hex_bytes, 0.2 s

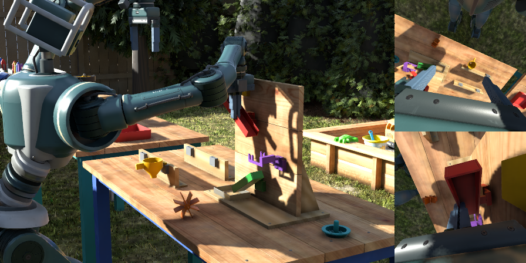R 115 303 1800, 1 100 3, 89 -2 46, 2. L -165 96 1851, 0 100 0, -61 0 80, 110. Base. Camera 594, 0 19 98, 100 1 0

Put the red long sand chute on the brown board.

80F7FE8397F77BF7FEFFD800800800800800800000800800800
